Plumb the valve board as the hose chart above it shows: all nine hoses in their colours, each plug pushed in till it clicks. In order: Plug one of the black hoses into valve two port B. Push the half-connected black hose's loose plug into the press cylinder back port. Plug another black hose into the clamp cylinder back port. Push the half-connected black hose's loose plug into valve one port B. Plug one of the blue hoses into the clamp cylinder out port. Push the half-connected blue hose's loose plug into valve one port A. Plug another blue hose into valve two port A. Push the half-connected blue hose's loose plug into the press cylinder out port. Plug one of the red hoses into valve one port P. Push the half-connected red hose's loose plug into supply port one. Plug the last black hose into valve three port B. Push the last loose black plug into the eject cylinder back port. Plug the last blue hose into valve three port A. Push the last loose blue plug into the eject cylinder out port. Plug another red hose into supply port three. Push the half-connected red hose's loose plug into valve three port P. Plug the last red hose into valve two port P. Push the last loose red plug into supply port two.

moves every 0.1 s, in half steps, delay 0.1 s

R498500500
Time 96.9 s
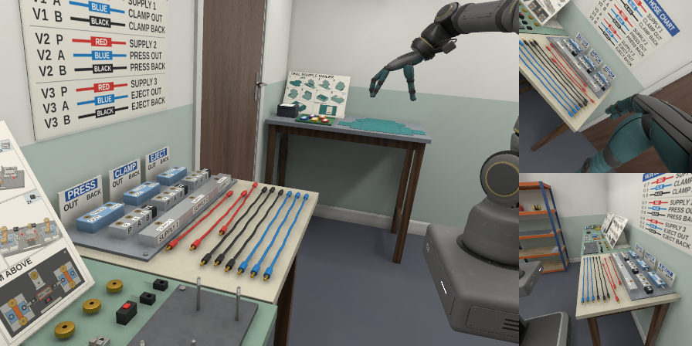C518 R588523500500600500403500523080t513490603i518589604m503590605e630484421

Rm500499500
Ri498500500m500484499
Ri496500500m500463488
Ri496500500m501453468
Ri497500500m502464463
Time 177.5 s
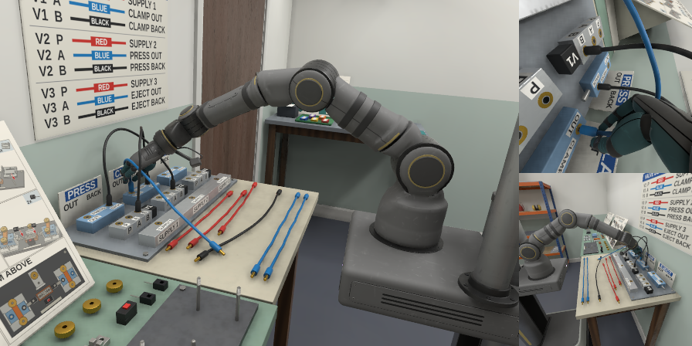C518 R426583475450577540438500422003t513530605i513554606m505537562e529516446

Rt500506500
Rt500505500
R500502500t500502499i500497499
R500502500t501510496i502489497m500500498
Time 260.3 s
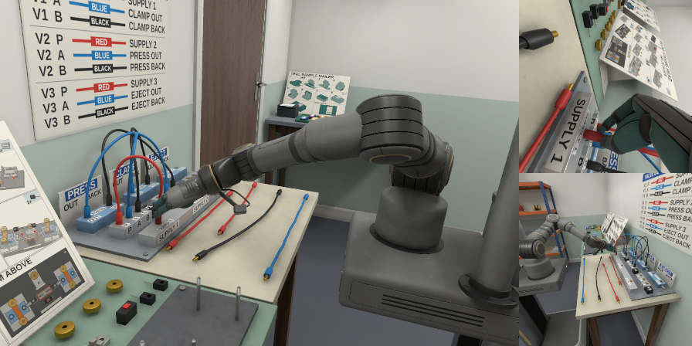C518 R454586434438567541436487425000t503537602i514548606m506538554e547524384

R501490508m500500499
Rt510515495i503481492m499500500
Rt507504498i501492496m500498503
R518484506502498496500t507491501i500504499m500499507
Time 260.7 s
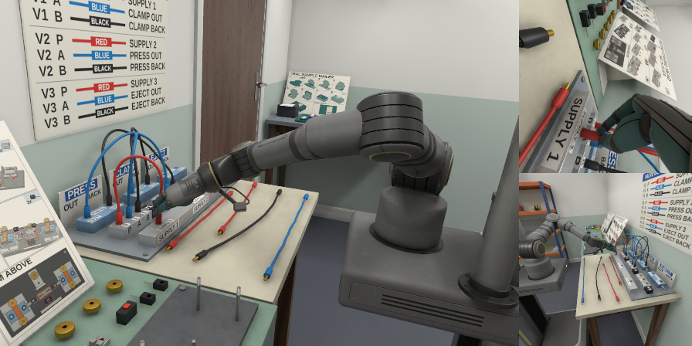C518 R454585434439567541436487425000t506537603i514547606m506538553e548523385

R544462506505492488500t506487501i498508499m500499505
R567446509508482477500t505488501i499508500m500500503
R583442510514470463500t501493500m500500502
R585452518517460451500i500502500
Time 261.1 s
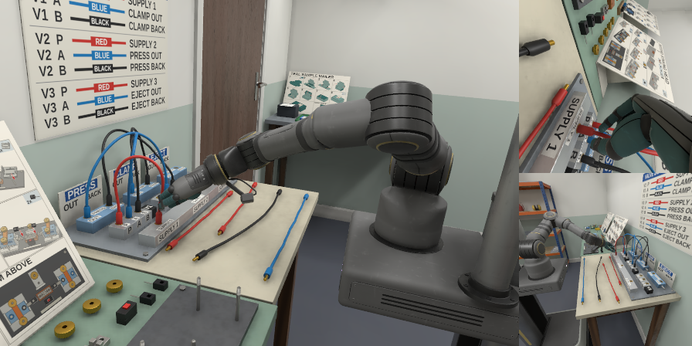C518 R459580435440569540438492422007t513526605i513554605m506536559e551519385

R582464526519456446500i500499500m500500502
R579474534520454442500i500499500m500500502e485478527
R577480540520454440500e473492528
R574484545520454440500e465498529
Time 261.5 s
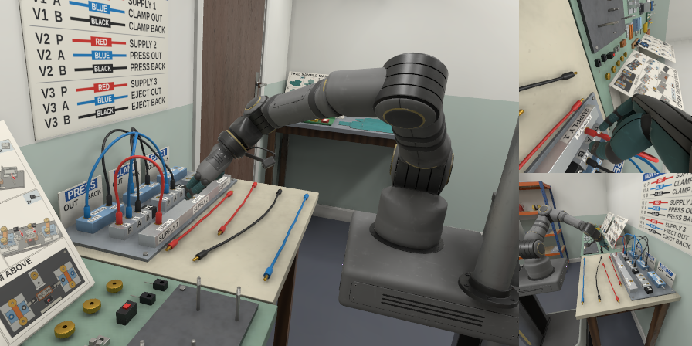C518 R472574437451580535458514410010t513523604i513555605m506536561e554511389

R573486551522454440500e461502532
R573490557522452440500e457506532
R572492561522452440500e455510532
R572494567520452440500e458502538
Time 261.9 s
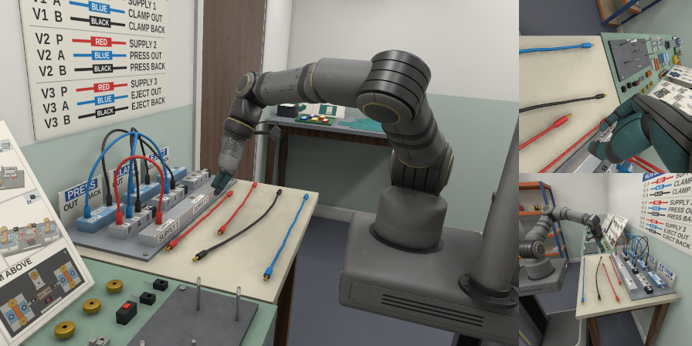C518 R485572444470589535490534406010t513523604i513555605m506536562e548511394

R571496571520452442500e469486549
R569498575520452442500e478472558
R567498581520452442500e486468563
R562500584522452442500e484472563
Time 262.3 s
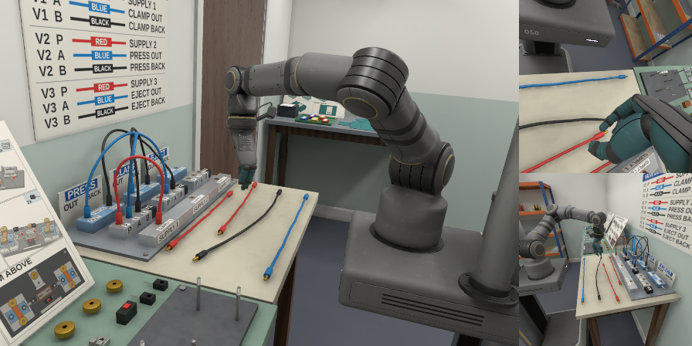C518 R497572455489591539527541413010t513523604i513555605m506536562e543509400

R558502588522452442500e484480561
R553506592522450442500e480488556
R549510595522450442500e477496554
R545514599522450442500e475504552
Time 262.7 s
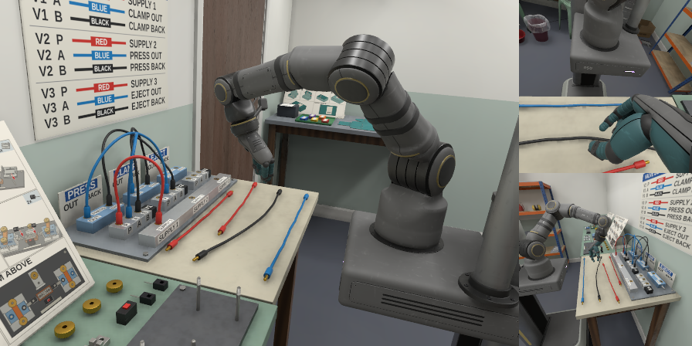C518 R508572469507587549561536429010t513523604i513555605m506536562e541506410

R539518600522450442500e471510549
R534528602522450442500e467518547
R528540603520450444500e461528546
R523560597519456450500e459538550
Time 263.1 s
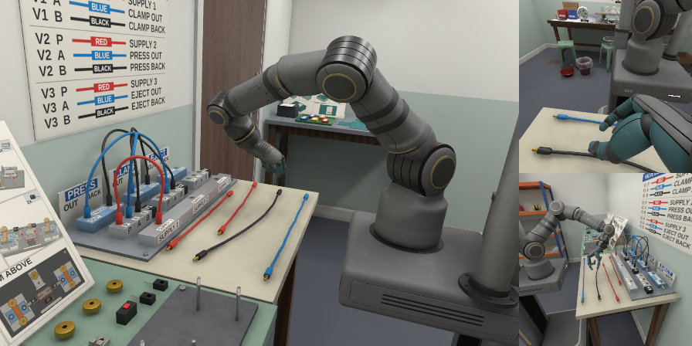C518 R515575485518576562586518452010t513523604i513555605m506536562e536507418

R518584584514464459500e456546558
R512594565511476473500e460546558
R508588543506486484500e469540553
R506566525e480528540
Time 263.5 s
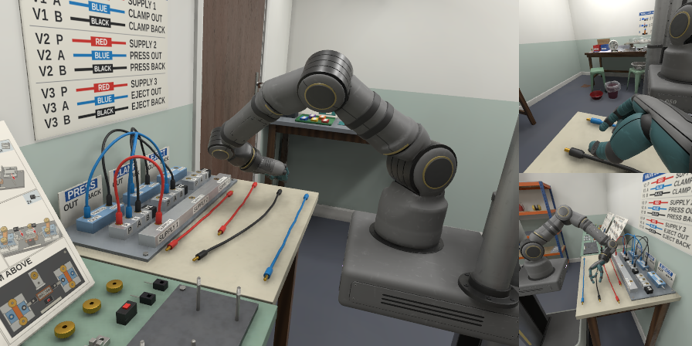C518 R519586499522565572596499472010t513523604i513555605m506536562e530513427

hold
hold
R500506502
hold
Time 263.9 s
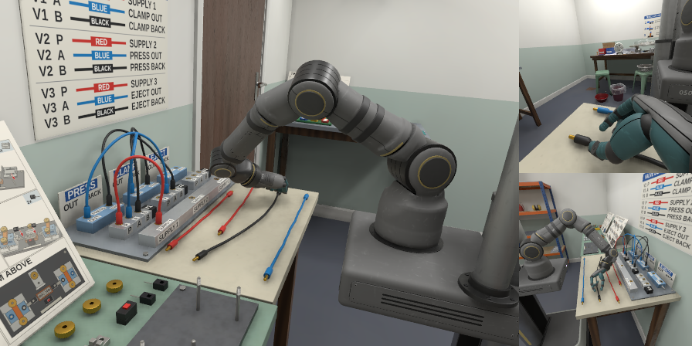C518 R519594502522564574597496474010t513523604i513555605m506536562e527517432

hold
R501510506
R503518512
R504522518
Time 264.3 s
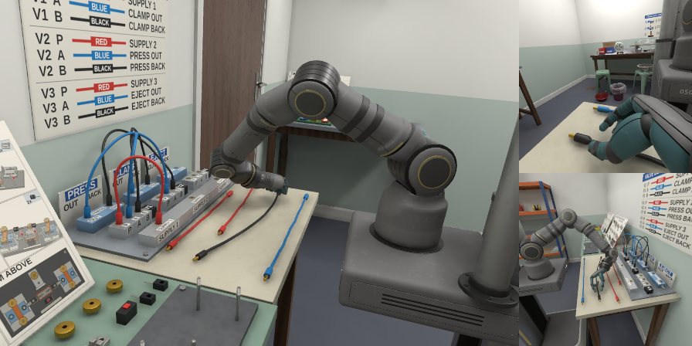C518 R519594502522564574597496474010t513523604i513555605m506536562e527517432

R506522521t500502500i500497500
R504518518t500504500i501495500
R505514515i501495500
R503508510t500504500i501495500
